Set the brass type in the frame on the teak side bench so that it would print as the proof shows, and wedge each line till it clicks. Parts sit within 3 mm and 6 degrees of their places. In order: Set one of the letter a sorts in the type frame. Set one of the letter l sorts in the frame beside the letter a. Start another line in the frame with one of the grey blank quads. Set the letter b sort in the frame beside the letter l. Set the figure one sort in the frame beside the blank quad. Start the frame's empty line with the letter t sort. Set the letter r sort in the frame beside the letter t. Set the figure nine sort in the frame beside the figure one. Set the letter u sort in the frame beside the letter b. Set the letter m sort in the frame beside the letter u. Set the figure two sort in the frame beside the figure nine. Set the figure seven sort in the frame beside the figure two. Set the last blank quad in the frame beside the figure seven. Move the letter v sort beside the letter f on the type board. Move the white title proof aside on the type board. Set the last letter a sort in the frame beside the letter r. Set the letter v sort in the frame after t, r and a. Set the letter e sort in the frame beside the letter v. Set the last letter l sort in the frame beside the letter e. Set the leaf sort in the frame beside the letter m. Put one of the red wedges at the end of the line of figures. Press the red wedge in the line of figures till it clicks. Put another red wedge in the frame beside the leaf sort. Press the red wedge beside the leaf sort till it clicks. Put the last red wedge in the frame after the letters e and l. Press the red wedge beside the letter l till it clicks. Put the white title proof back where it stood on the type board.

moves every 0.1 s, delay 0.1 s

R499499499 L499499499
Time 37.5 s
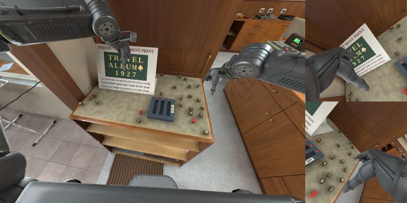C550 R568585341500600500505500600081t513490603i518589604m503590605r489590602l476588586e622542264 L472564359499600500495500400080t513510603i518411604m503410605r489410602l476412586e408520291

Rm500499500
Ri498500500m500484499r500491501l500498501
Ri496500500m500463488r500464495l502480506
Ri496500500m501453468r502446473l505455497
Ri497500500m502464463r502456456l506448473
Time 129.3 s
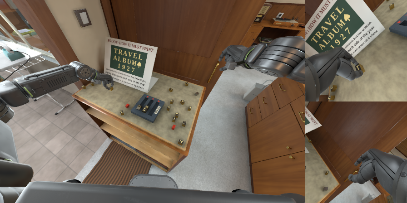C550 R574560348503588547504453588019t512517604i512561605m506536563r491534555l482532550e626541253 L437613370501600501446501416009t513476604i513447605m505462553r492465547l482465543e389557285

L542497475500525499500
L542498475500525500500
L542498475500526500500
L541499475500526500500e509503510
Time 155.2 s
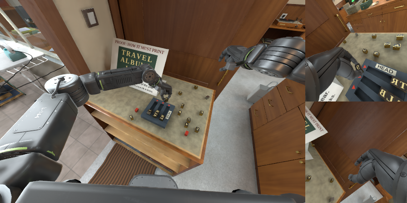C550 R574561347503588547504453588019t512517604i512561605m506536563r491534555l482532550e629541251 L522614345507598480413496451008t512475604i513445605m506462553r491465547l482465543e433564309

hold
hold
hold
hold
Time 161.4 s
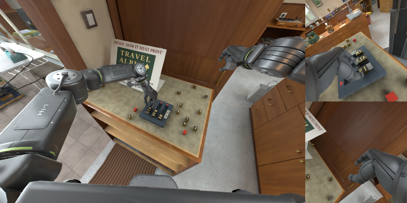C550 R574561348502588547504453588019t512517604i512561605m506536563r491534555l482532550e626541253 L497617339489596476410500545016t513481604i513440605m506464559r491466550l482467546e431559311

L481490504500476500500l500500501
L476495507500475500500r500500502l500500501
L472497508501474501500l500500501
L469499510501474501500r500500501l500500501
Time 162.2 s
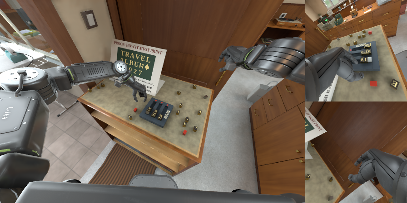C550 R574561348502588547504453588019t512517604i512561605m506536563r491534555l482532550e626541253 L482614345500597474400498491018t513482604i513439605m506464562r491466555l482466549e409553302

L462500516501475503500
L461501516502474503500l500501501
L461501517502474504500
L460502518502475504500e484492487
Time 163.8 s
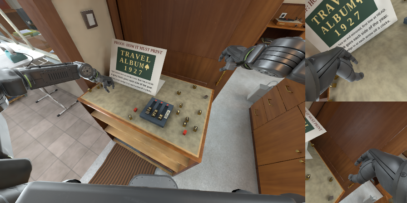C550 R574561348503588547504453588019t512517604i512561605m506536563r491534555l482532550e626541253 L431617371506599489467491406018t513482604i513439605m506464562r491466555l482467550e394548289

L462501522504474504500
L463501522503474504500
L464502522503475504500e508508508
L466502521503475504500
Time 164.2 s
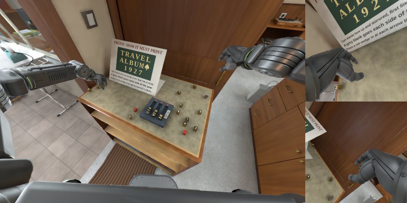C550 R574561348503588547504453588019t512517604i512561605m506536563r491534555l482532550e626541253 L419618379504600493495494400018t513482604i513439605m506464562r491466555l482467550e395549291

L467503521503474503500
L468503520503474503500
L471503519503474503500
L473504518503474503500
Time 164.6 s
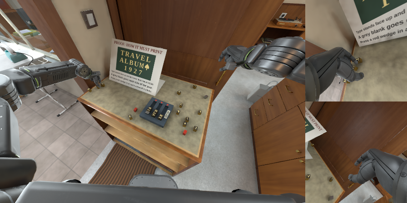C550 R574561348503588547504453588019t512517604i512561605m506536563r491534555l482532550e626541253 L408619386503600497524497403018t513482604i513439605m506464562r491466555l482467550e399551294

L476505516502474503500
L480506514502474502500
L485509510501474502500
L490508507500479502500
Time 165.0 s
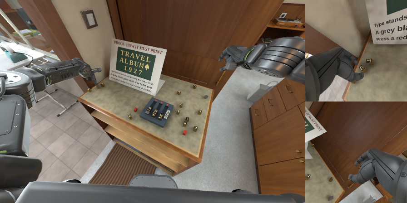C550 R574561348503588547504453588019t512517604i512561605m506536563r491534555l482532550e626541253 L400620392501600500550499414018t513482604i513439605m506464562r491466555l482467550e406554300

L496506503500486502500
hold
hold
hold
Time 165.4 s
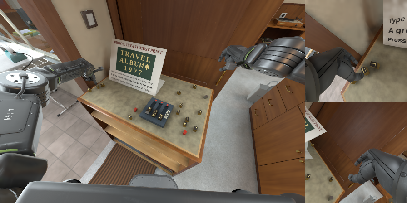C550 R574561348503588547504453588019t512517604i512561605m506536563r491534555l482532550e626541253 L398622393500600500563500423018t513482604i513439605m506464562r491466555l482467550e409556302

hold
hold
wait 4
L502509499500500499500
L502519499
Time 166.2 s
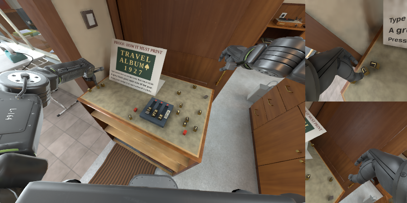C550 R574561348503588547504453588019t512517604i512561605m506536563r491534555l482532550e626541253 L398623393499600500563501423018t513482604i513439605m506464562r491466555l482467550e410556302

L502523499
L501519498
L500511498
hold
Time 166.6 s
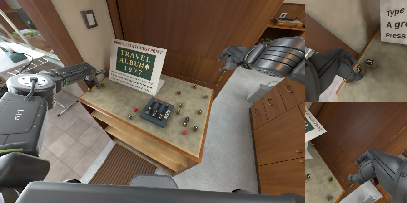C550 R574561348503588547504453588019t512517604i512561605m506536563r491534555l482532550e626541253 L399629393500600500563500423018t513482604i513439605m506464562r491466555l482467550e412561303

hold
Li500501500
Lt500495499i500505499
Lt500498500i500502500
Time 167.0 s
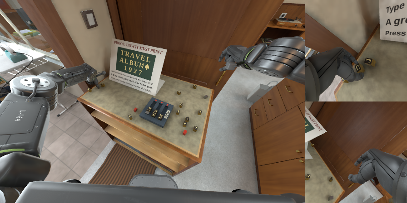C550 R574561348503588547504453588019t512517604i512561605m506536563r491534555l482532550e626541253 L399630394500600500563500423017t513481604i513440605m506464562r491466555l482467550e412561303

Lt500496500i500505500
Lt500497500
Li500505500
Lt500496500i500503500
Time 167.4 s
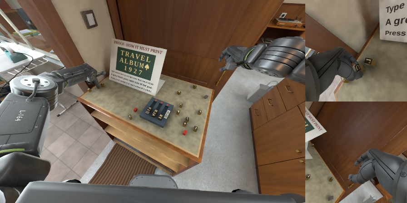C550 R574561348503588547504453588019t512517604i512561605m506536563r491534555l482532550e626541253 L399630394500600500563500423011t513477604i513444605m506464562r491466555l482467550e412561303

Li500499500
Lt500499500i500503499
Lt500494498i501510497m500500499r500500499l500500499
Lt501489496i502515495m500500497r500500497l501500498
Lt501486496i502515496
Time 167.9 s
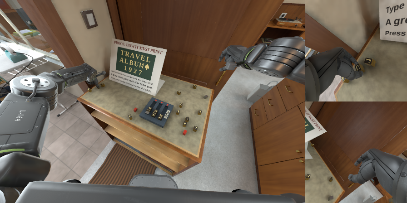C550 R574561348503588547504453588019t512517604i512561605m506536563r491534555l482532550e626541253 L399630393500600500563500423009t513477604i513446605m506464561r491466555l482467550e412561303

L501498499m500500497l501499498
L501493498i502513496m500500497r500500498l501500498
L501487498r500500498
L500478498m500500497r500500498l500500498
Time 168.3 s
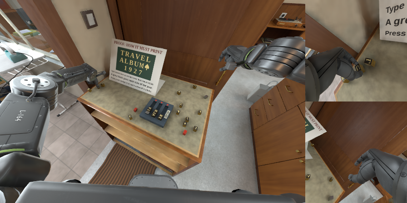C550 R574561348503588547504453588019t512517604i512561605m506536563r491534555l482532550e626541253 L399629394500600500563500423008t513476604i513447605m506463557r492466552l483467547e411560303

L502472497
L516470490500498499500m500500497r500500498l500500498
L533472482499495497500
L548477474499494496500
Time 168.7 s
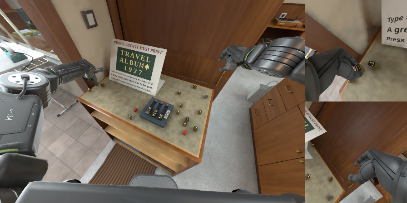C550 R574561348503588547504453588019t512517604i512561605m506536563r491534555l482532550e626541253 L401621392500600500564500423008t513476604i513447605m506463554r492467550l482467545e408554301

L556481469499493496500m500499499r500499498l500499499
L560485467499494496500e497479496
L562488466498494496500e503482500
L563490466498494497500e509482503
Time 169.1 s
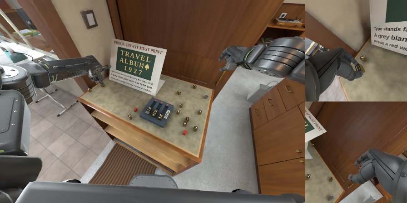C550 R574561348503588547504453588019t512517604i512561605m506536563r491534555l482532550e626541253 L419615383504600500570497428009t513476604i513447605m506463553r492466548l482466544e405546299

L563492466498494497500
L564493466498494498500
L564495466498494498500e523486511
L565496466498494499500e532481514
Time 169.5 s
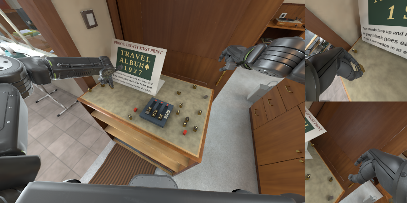C550 R574561348503588547504453588019t512517604i512561605m506536563r491534555l482532550e626541253 L439613373507600499574494433009t513476604i513447605m506462553r492466548l482466544e409542300

L564497466499494500500e541475515
L565498466499494501500e549473515
L565499466499494501500e557470513
L565500466499494501500e563472511
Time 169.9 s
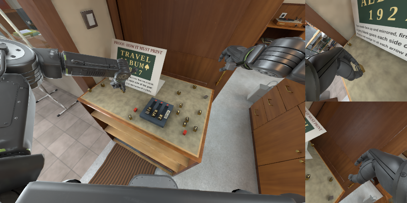C550 R574561348503588547504453588019t512517604i512561605m506536563r491534555l482532550e626541253 L460612362507600499578494438009t513476604i513447605m506462553r492466548l482466544e423534305

L564501466499494502500e568475507
L564502466499494502500e567484505
L563503467500494503500e564495504
L563505468500494503500e564501502
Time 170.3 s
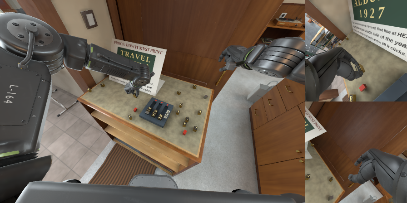C550 R574561348503588547504453588019t512517604i512561605m506536563r491534555l482532550e626541253 L480613352505600499582495443009t513476604i513447605m506462553r492466548l482466544e444527307

L561507469500494503500e561508501
L555509473500494502500e558509498
L547510476500495502500e552510495
L537511481500495502500e545510494
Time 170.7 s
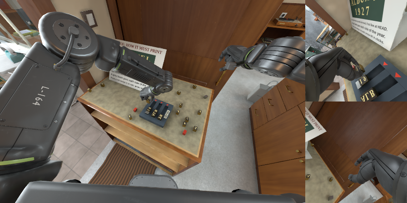C550 R573561348503588547504453588019t512517604i512561605m506536563r491534555l482532550e625541253 L499615343502600500586499449009t513476604i513447605m506462553r492466548l482466544e463529307

L528512485500496501500e536510494
L517509491t502486496r500499499l500499499
hold
hold
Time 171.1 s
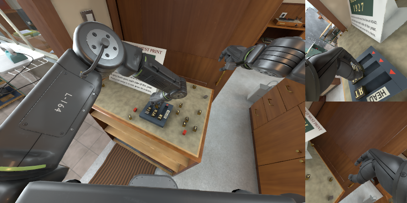C550 R573561348503588547504453588019t512517604i512561605m506536563r491534555l482532550e625541253 L508619339500600500588500453009t513476604i513447605m506462553r492465547l482466543e471531305

hold
hold
hold
hold
hold
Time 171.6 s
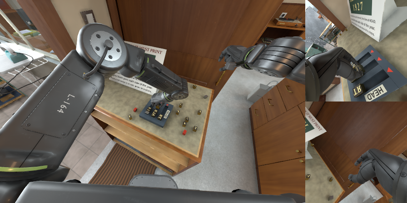C550 R573561348502588547504453588019t512517604i512561605m506536563r491534555l482532550e625541253 L509619339500600500588500453009t513476604i513447605m506462553r492465547l482465543e472531305

L497499499
hold
hold
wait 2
L497507500498500495500e489508506
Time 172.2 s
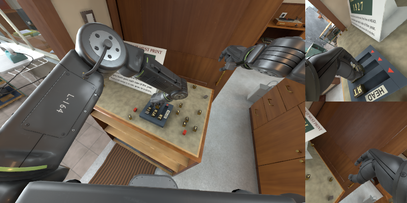C550 R573561348503588547504453588019t512517604i512561605m506536563r491534555l482532550e625541253 L508619339500600500588500453009t513476604i513447605m506462553r492465547l482465543e471531305

L496513501496500491500e478515511
L496515501496500491500e477518512
L496512501e484516509
L497507500500500499500e494512505
